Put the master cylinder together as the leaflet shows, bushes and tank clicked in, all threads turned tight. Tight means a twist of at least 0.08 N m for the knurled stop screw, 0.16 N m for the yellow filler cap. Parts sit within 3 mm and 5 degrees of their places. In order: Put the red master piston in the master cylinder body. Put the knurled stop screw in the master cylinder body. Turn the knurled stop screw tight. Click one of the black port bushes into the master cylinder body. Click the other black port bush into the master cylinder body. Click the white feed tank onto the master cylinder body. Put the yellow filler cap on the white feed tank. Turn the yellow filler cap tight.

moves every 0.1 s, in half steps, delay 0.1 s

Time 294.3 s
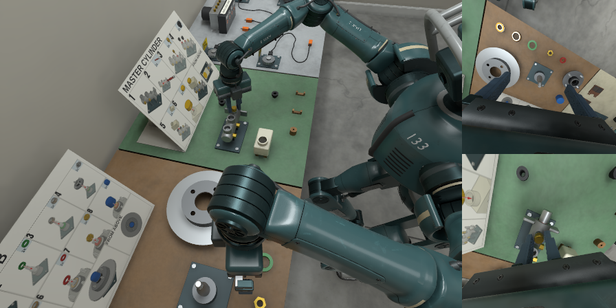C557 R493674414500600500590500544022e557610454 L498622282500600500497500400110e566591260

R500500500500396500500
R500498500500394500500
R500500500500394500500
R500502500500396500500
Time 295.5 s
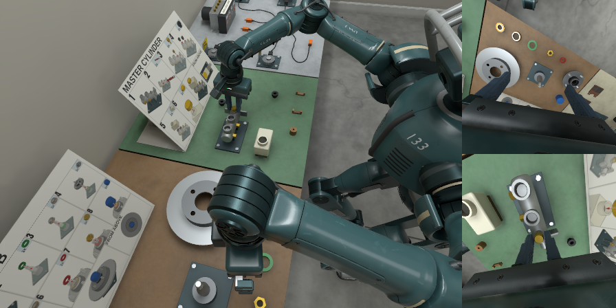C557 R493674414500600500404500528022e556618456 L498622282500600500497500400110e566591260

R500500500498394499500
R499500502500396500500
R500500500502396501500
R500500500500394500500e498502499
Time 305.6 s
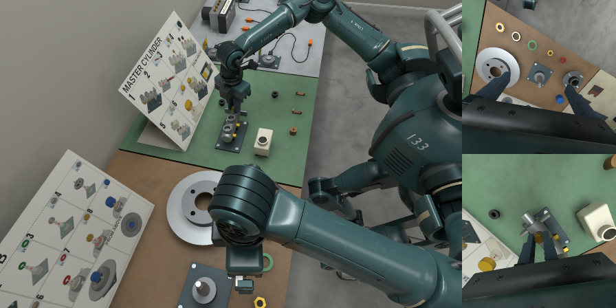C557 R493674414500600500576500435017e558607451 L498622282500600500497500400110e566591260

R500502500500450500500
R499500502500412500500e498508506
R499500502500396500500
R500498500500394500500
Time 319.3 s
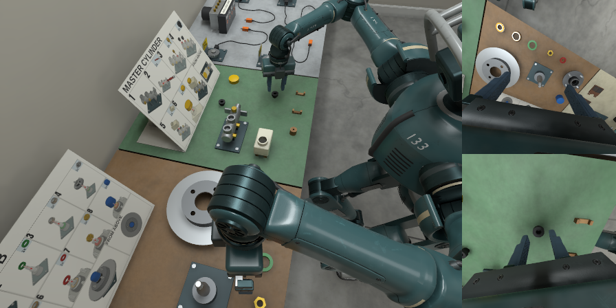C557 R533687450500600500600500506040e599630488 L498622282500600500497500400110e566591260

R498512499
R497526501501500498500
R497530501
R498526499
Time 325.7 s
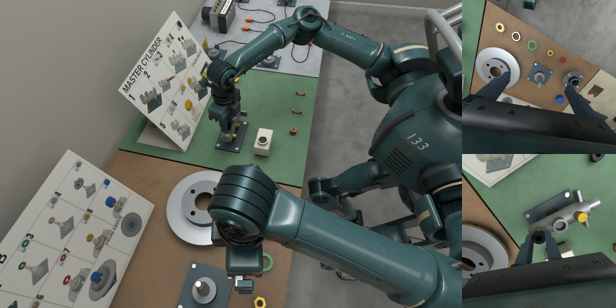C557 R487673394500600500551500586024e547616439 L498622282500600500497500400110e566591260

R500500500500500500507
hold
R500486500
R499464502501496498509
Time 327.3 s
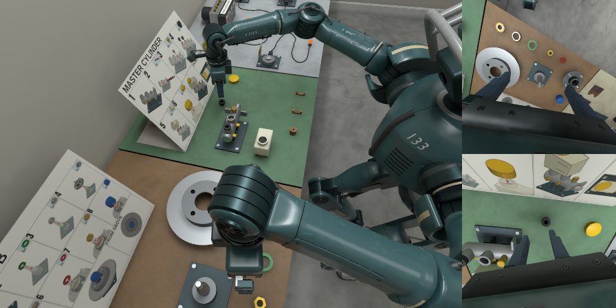C557 R481677439500600499492501600040e555624457 L498622282500600500497500400110e566591260

R499536508502488501500
hold
R500502500
hold
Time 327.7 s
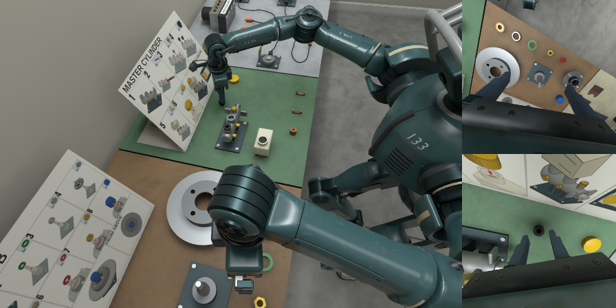C557 R481686442500600500482499598040e555628458 L498622282500600500497500400110e566591260

hold
R501508498
R501522498498500499500
R498534499
R498536499
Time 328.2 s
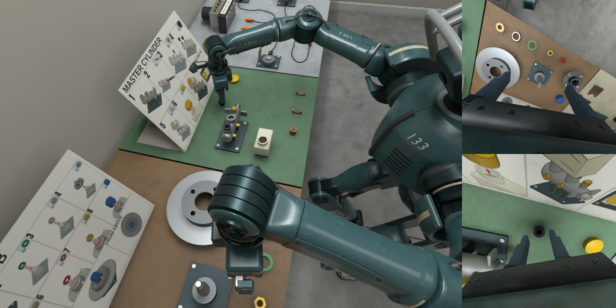C557 R481688442500600500482500598040e554629458 L498622282500600500497500400110e566591260

R500524500
R500510500
hold
R500500500500500500472
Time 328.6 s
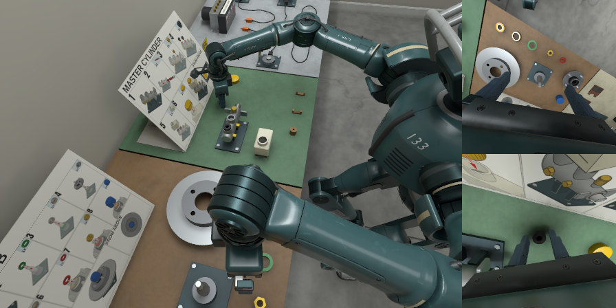C557 R481694442500600500482500598040e554631458 L498622282500600500497500400110e566591260

hold
hold
hold
hold
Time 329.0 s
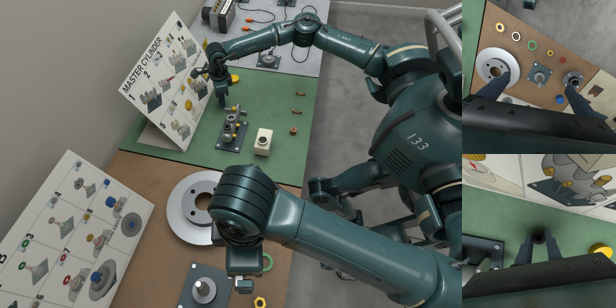C557 R481694442500600500482500598025e554631458 L498622282500600500497500400110e566591260

hold
R500478500500498500500e499484497
R501452498500494500500e500470496
R503424486500482500500
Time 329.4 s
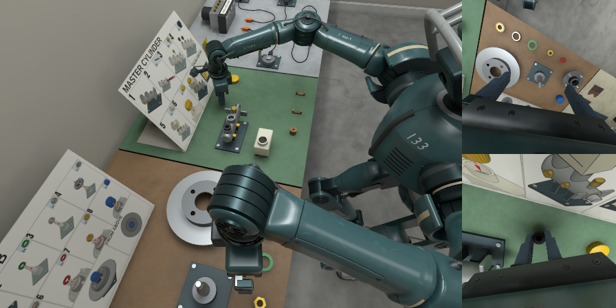C557 R480690442500600500481500598024e554630458 L498622282500600500497500400110e566591260

R507408475500472500500
R511406453500468500500
R517418434501466498500
R521438416501466498500
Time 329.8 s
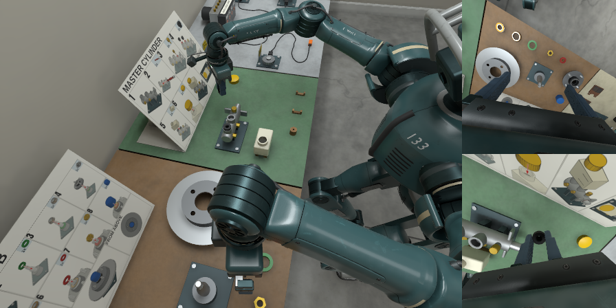C557 R482671434500600500461500592024e555621457 L498622282500600500497500400110e566591260

R525458405500466500500
R525480398500468500500
R525500400500470500500
R518516423498474499500
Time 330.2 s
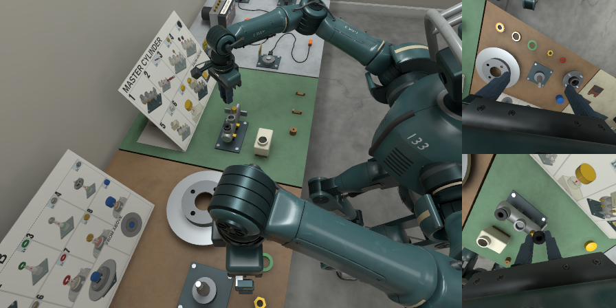C557 R488663413500600501439500579024e553616452 L498622282500600500497500400110e566591260

R512524456498482499500
R506518479
R500506494500498500500
hold
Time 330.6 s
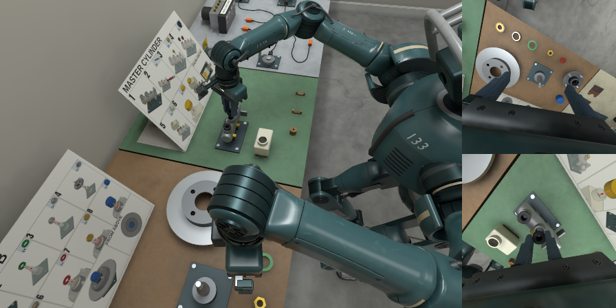C557 R490667404500600500430500572024e551617449 L498622282500600500497500400110e566591260

hold
R500514504
R500526504
R499530502
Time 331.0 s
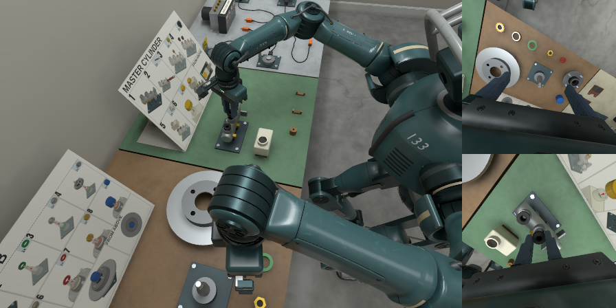C557 R490669405500600500430500571024e551618449 L498622282500600500497500400110e566591260

R500528500
R500526500
R499526502
R499528502
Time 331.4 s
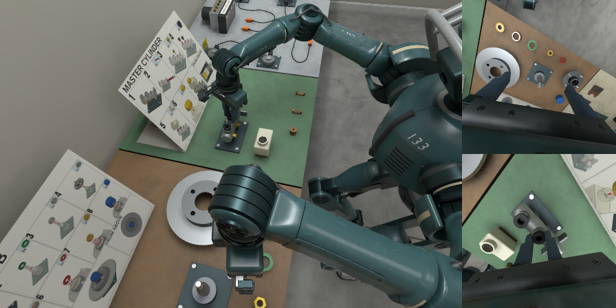C557 R490673405500600500430500572024e551620450 L498622282500600500497500400110e566591260

R499526502
R499512502
R499500502e503492499
R500496500
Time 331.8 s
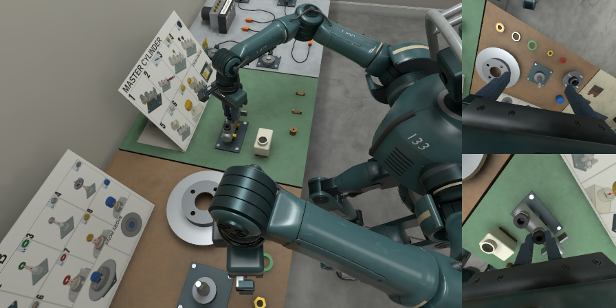C557 R490673405500600500430500572024e551620450 L498622282500600500497500400110e566591260

hold
hold
R499496502500500500510
R499496502500500500507
hold
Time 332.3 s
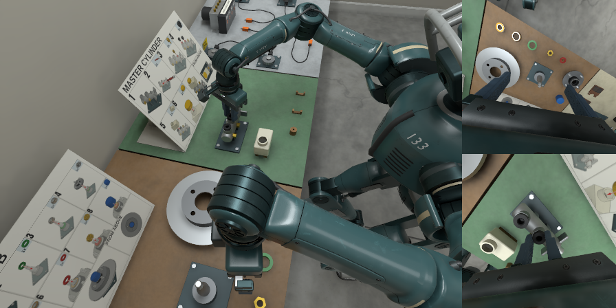C557 R490673405500600500430500572028e551619450 L498622282500600500497500400110e566591260

hold
R501490498500498500500
R503470499500496500500
R514452490500488500534
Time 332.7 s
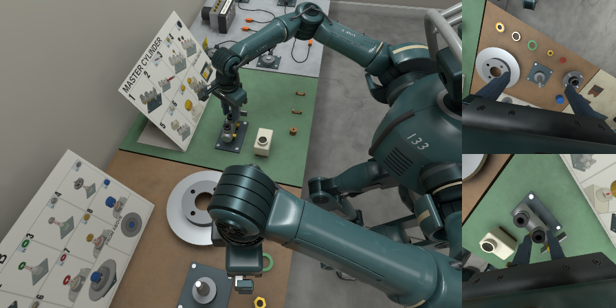C557 R490671405500600500430500571031e551618450 L498622282500600500497500400110e566591260

R534442479500476500500
R556458464500466500500
R576494452501464498500
R582528447501462498500
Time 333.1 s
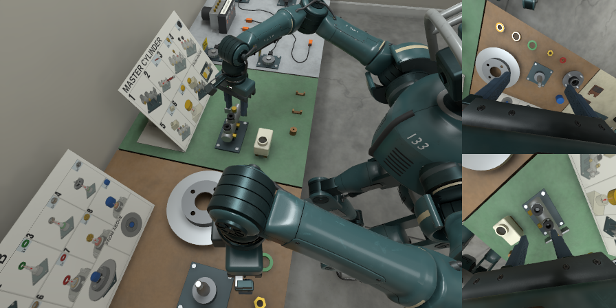C557 R497661400499600500419500558051e553614451 L498622282500600500497500400110e566591260

R579548451500462500500
R564554460498468499500e501512509
R541548475499476497500
R520532486501486498500
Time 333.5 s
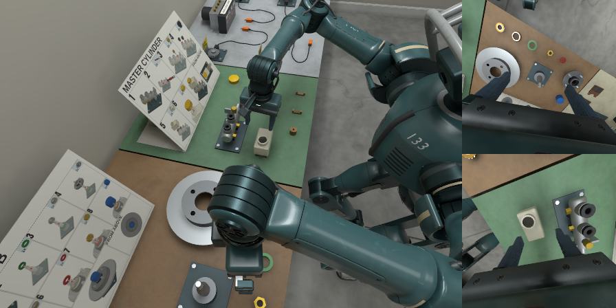C557 R514670390500600500406500534065e555616454 L498622282500600500497500400110e566591260

R507514494500494500500
hold
hold
hold
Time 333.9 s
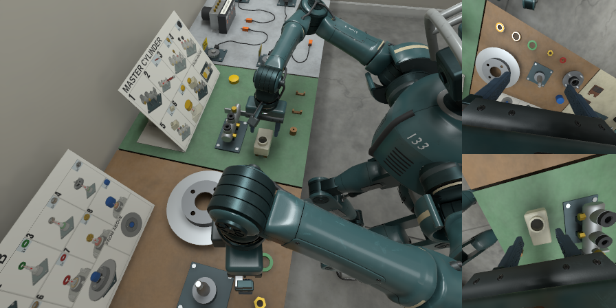C557 R517674388500600500404500527065e554617453 L498622282500600500497500400110e566591260

R500514500
R500530500
R498546499
R499554497
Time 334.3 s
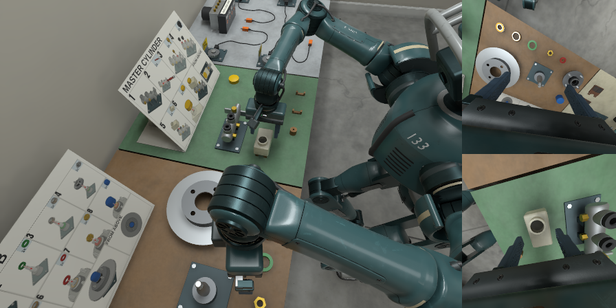C557 R517677388500600500404500528065e554619454 L498622282500600500497500400110e566591260

R501548498
R500534500498500499500
R500518500
hold
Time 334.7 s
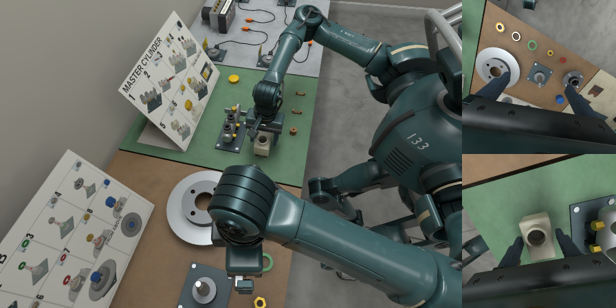C557 R517687387500600500404500528065e552623454 L498622282500600500497500400110e566591260

hold
R500498500500500500474
hold
hold
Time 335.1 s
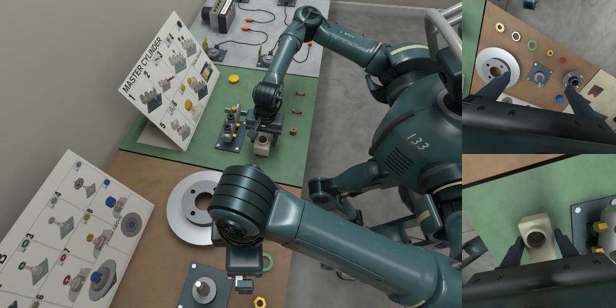C557 R517687387500600499404501528056e552624454 L498622282500600500497500400110e566591260

hold
hold
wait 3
R500480500
R497454501
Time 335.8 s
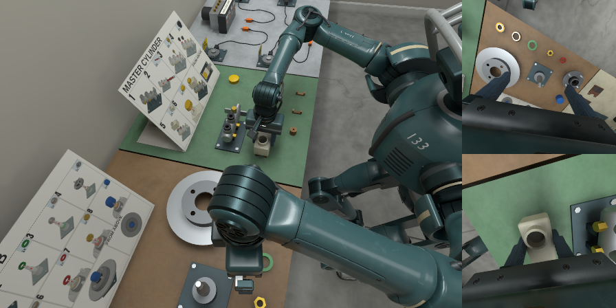C557 R517687387500600499404501528049e552624454 L498622282500600500497500400110e566591260

R485428505
R470410512
R454408519e504460484
R441412525
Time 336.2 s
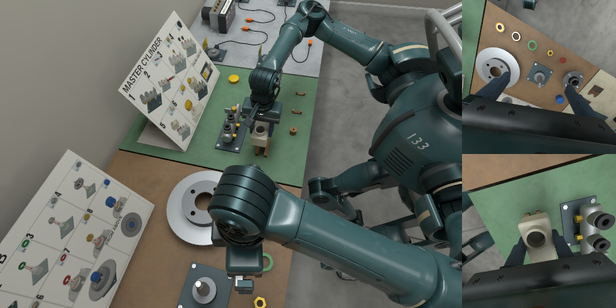C557 R513673389500600499404501528049e553618453 L498622282500600500497500400110e566591260

R431420530
R424432531
R427462530
R434496527
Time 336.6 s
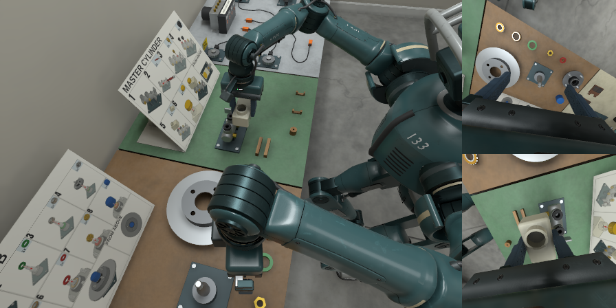C557 R498655395501600499404501528049e552612447 L498622282500600500497500400110e566591260

R457526518
R480540507
R495528502
hold
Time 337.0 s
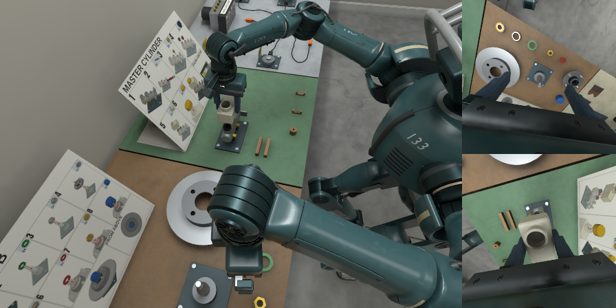C557 R489659399501600499404501528049e549615443 L498622282500600500497500400110e566591260

hold
hold
R501512498
R499522497503500499500
